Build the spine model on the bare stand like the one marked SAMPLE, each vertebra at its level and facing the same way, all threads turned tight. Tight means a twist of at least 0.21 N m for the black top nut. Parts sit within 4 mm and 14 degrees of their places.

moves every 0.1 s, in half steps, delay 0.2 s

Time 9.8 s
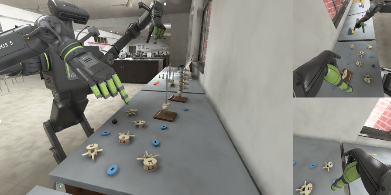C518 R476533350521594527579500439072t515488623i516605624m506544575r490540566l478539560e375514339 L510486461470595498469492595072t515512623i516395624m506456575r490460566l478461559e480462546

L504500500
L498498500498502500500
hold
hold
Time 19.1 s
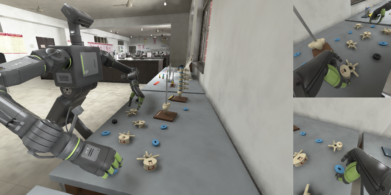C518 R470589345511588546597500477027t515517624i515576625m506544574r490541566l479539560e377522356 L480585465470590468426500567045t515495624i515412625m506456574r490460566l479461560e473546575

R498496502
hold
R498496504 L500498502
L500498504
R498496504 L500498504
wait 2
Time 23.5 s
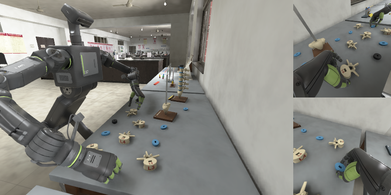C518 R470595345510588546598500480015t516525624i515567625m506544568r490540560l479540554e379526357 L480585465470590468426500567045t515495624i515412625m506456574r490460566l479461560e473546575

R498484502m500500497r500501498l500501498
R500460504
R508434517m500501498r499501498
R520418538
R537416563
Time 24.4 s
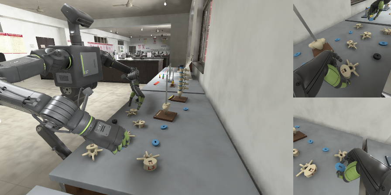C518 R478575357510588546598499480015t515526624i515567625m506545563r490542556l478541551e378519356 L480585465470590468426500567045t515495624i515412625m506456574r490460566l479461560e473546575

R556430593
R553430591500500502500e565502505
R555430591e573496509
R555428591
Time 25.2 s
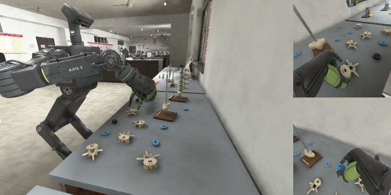C518 R504546394509589546598500480015t515526624i515567625m506545563r490542556l478541551e403519358 L481585465470590468426500567045t515495624i515412625m506456574r490460566l479461560e473546575

R556430593e591468545
R556434595e588462551
R556438595
R552448593
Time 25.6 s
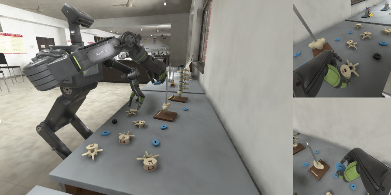C518 R517531413509588546598500480015t515526624i515567625m506545563r490542556l478541551e422515366 L481585465470590468426500567045t515495624i515412625m506456574r490460566l479461560e473546575

R547460590
R538474575
R526488554
R513494531
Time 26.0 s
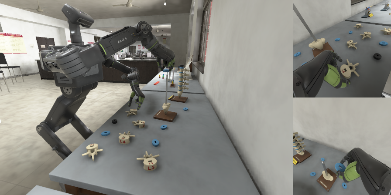C518 R529521433509589546598500480015t515526624i515567625m506545563r490542556l478541551e440508379 L481585465470590468426500567045t515495624i515412625m506456574r490460566l479461560e473546575

R503496512
hold
hold
hold
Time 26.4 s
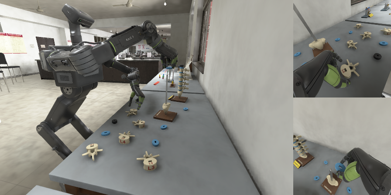C518 R533519441509589545598500480015t515526624i515567625m506545563r490542556l478541551e445506385 L481585465470590467426500567045t515495624i515412625m506456574r490460566l479461560e473546575

hold
R496500498
R496500496
hold
hold
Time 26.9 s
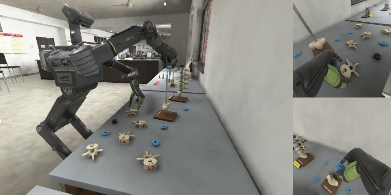C518 R533519441510589546598500480015t515526624i515567625m506545563r490542556l478541551e444506385 L481585465470590467426500567045t515495624i515412625m506456574r490460566l479461560e473546575

hold
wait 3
R496502522500504500500 L497514494
R495506545500508500500 L495528488
R493510549500508500500 L495532492
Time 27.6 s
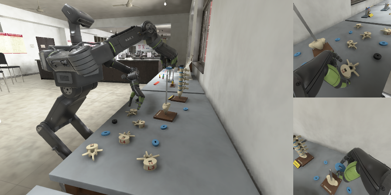C518 R533519440510588546598500479015t515526624i515567625m506545563r490542556l478541551e444506384 L481585465470590467426500567045t515495624i515412625m506456574r490460566l479461560e473546575

R494512537500506500500e509498513 L498526498
R496514521e502500504 L498516500
R497512506
R498508498
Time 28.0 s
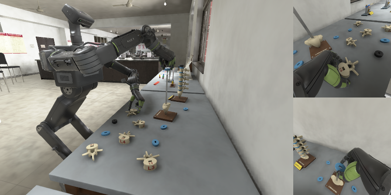C518 R532522450512589545597500474015t515526624i515567625m506545563r490542556l478541551e447506387 L480592464470590467426500567045t515495624i515412625m506456574r490460566l479461560e471549573

hold
hold
hold
hold
R498498500
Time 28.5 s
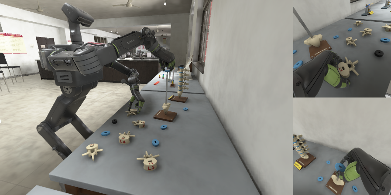C518 R532524450512588545597500474015t515526624i515567625m506545563r490542556l478541551e447507387 L480592464470590467426500567045t515495624i515412625m506456574r490460566l479461560e471549573

L498498498
hold
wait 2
R498510500t501514497i502486497r500501500l500501500 Lt500493500i500506500
R498526500502500500500t501515497
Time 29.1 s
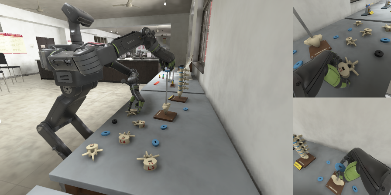C518 R532524450512588545597500474015t515526624i515567625m506545563r490542556l478541551e447507387 L480592463470590467426500567045t515495624i515412625m506456574r490460566l479461560e471549573

R496542498i502486496
R496552498 Lt500496500i500505500
R498570500 Lt500496500i500505500
R500588500 Li500505500
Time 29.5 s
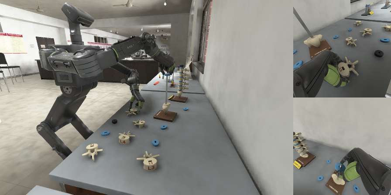C518 R532531450512588546597500474015t514526624i515567625m506545563r490543556l478542551e446510387 L480592464470590467426500567036t515488624i515418625m506456574r490460566l479461560e471549573

R498596500e492544497 Lt500497500i500501500
R498596500 Lt500496500i500504500
R498596500 Lt501491499i501510499m500500497r500500497l500500498
R498594498 Lt501486498i501515498l501500497
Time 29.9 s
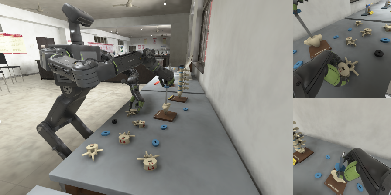C518 R532550450512588546597500475015t514526625i515567625m506545563r490543556l478542551e444519386 L480592463470590467426500567032t515486624i515421625m506456574r490460566l479461560e471549573

R498580500 Lm500500497r500500497
R498564500 Lt501485498i501515498m500500497r500500497l501499497
R498544500 Lm500500497r500500497
R498528500 Lm500500497l500500498
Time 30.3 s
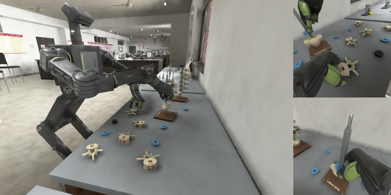C518 R532569450512588546597500475015t514526625i515567625m506545563r490543556l478542551e442529386 L480592463470590467426500567030t515485624i515423625m506456571r490460563l479461557e471549573

R498512500 Lm500500497r500500497l500500498
hold
R498502500 Lm500500497r500499497l500499498
hold
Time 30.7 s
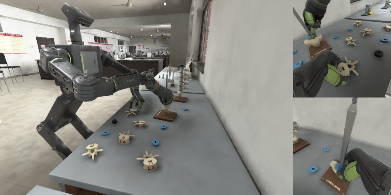C518 R532574450512588546597500475015t514526625i515567625m506545563r490543556l478542551e441533387 L480592463470590467426500567030t515485624i515423625m506456567r490460560l479460554e471549573

Rt501511497i501490497 L500494500m500500497l500499498
Rt500504499i500497499 L500470500m500499498r499499498
Rt500499500i500501500 L504442504500496500500
Rt500497500i500503500 L518418514500482500500
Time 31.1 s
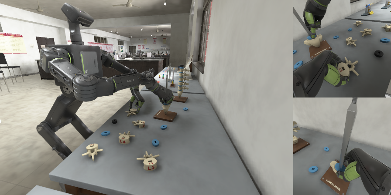C518 R532574450512588546597500475015t514525624i515567625m506545563r490543556l478542551e441533387 L480591464470590467426500567030t515485624i515423625m506456564r490459557l478459552e471549573

R498496498t500495500i500505500 L535404529500464500500t500485498r500498499l500499499
R495478490t500491500i500510500m500499505r500499502l501498502e499482490 L554400541500448498500
R492460477t500493500i500507501m500498507r500498506l500499503 L567402547500436498500
R484462441t500496500m500498508r500499504l501498506 L573402545500430500500e525462491
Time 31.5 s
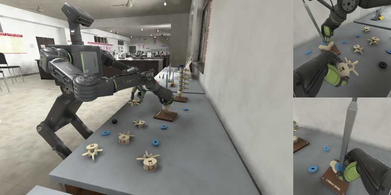C518 R532574450512588546597500475021t514521624i515571625m506545563r490543556l478542551e441533387 L486574468477590463415500552031t515485624i515423625m506455563r490457556l478458551e473544575

R475476410500496500500m500500506r500499503l500499504 L574402539500430500500
R469496391500490500500m500501504r500500502 L575402531500430500500
R467512389500486500500m500501503l500500502 L579402524500428500500
R467522391500484500500t501501500r500500502 L582402512500428500500e548444421
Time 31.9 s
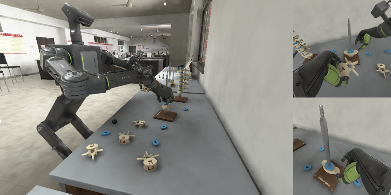C518 R528568436511588546597500476029t514516624i515577626m506543572r490541561l478539556e436529379 L503553477498590456400500505031t514485624i515423625m506455563r490457555l478458550e478536573

R467528391500480500500r500500502 L583402502502428500500e550412417
R467530391500480500500r500500502l501500502 L583404490502430500500e543378411
R465530393500480498500r500500502 L580404476502432498500
R465530395500478498500 L562414458500440498500e513376392
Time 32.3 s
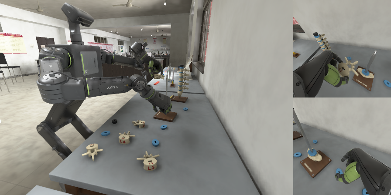C518 R521573412504588547599501489029t515517624i515577626m506544574r490541564l478540558e423528369 L522533478520590461411499454031t514485624i515423625m506455563r490457555l478458550e487523558

R468534399500478500500r500499501 L536432442500452498500e497376394
R471538412500482500500r500499501 L513454446500470498500e488410419
R477540434498486498500 L494480458500488498500e488454445
R486536461498492498500 L492492481498496498500e494480477
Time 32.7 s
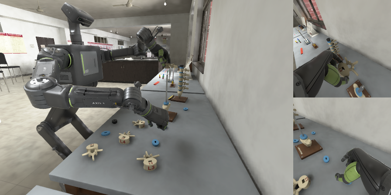C518 R513581390498588548600501504029t515517624i515577626m506544574r490540565l479539560e415531366 L534517468534590473437501423031t514485624i515423625m506455563r490457555l478458550e490497537

R494528484498496500500
R496518498
R498504502
hold
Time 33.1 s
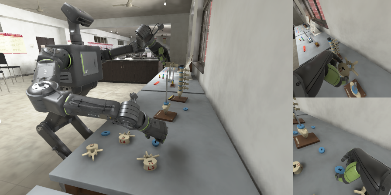C518 R510589382495588547600500510029t515517624i515577626m506544574r490540566l479539560e415535367 L533516464535590473439500420031t514485624i515423625m506455563r490457555l478458550e488490530

L496498500
hold
hold
R500496504 L499498506
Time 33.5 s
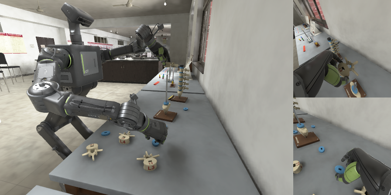C518 R510589382495588547600500509029t515517624i515577626m506544574r490540566l479539560e415535367 L533516464535590473439500421031t514485624i515423625m506455563r490457555l478458550e488491530

R501496506
hold
R498496504
hold
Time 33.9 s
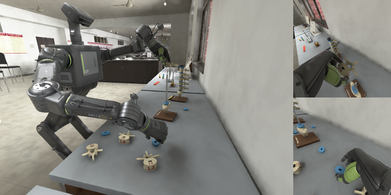C518 R510589382495588547600500509029t515517624i515577626m506544574r490540566l479539560e415535367 L533516464535590473439500421031t514485624i515423625m506455563r490457555l478458550e488491531

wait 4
R496512498t500501500i500499500 L496500484e496490480
R494526497 L494504464e490480463
R496530498500498498500 L493504448500502500500e485470451
R498522500 L493506448e483470449
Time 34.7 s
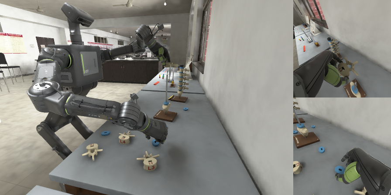C518 R510590382495588547600500509028t515517624i515577626m506544574r490540566l479539560e415535367 L533517463535590473439500421031t514485624i515423625m506455563r490457555l478458550e488490529

R498508502 L494506460e484478463
R498502504 L496510478e491494473
L497512492e497502488
L498512500
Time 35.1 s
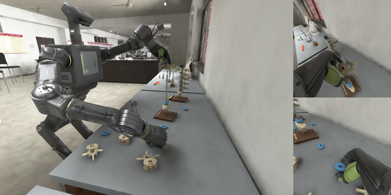C518 R510595381496588547599499510028t515517624i515577626m506544574r490540566l479539560e416538369 L531519452535590473439500421031t514485624i515423625m506455563r490457555l478458550e485484520

hold
hold
hold
Rt499505500i500493500 L496512502500502500500t502486499m500500499
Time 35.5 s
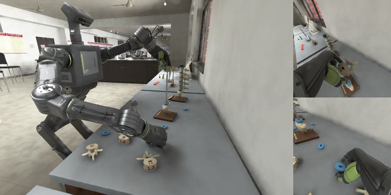C518 R510595381495588547599500510028t515518624i515577626m506544574r490540566l479539560e416538369 L531521451535590473439500421031t514485624i515423625m506455563r490457555l478458550e485485519

L496530502
Ri500493500 L498550502t502487498i502513498
R498498502t499505500i500493500 L500564502t501487498
Ri500493500 L498586502e510546497
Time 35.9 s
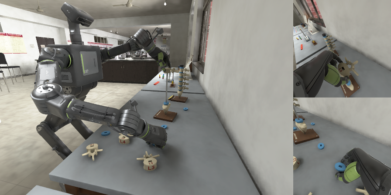C518 R510595381495588547599500510023t516520625i515572626m506544574r490540566l479539560e416538369 L531525451534590473438500422031t515485625i515423625m506455563r490457555l478458550e485486519

Rt499505500i500493500 L498602502e508548497
Rt499502499i500496499 L498608502
Rt500507498i501492497m500500499r500500499l500500499 L498606502
Rt500511497i502489496m500500497r500500497l500500497 L498598502
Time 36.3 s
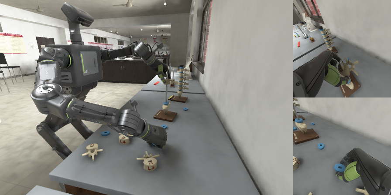C518 R510595381495588547599500510017t516522625i515566626m506544574r490540566l479539560e416538369 L531542451534590473438500422031t515485624i516423625m506455562r490457555l478458550e487495519

Rt500510498i501491497 L498584502
Rt500509499i501494499m500500497r500500497 L498558502e499528490
Rt500507499i501496499m500500497r500500497l501501498 L498536502
Ri501495499m500500497l501501498 L498516502
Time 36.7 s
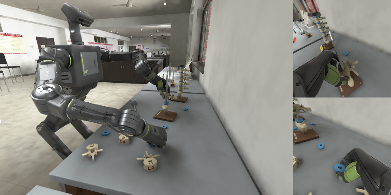C518 R510595381495588547599500510017t516522624i515564625m506544572r490540564l479539557e416538369 L531564451534590473438500422031t515485624i516423625m506455562r490457555l478458550e488508518

Rt500508498i501493498m500500497r500501497l500501498
Rt499506499i500494499m500500497l500500498
Rr500501499
R498494502t500506499 Lt500491499i500509499
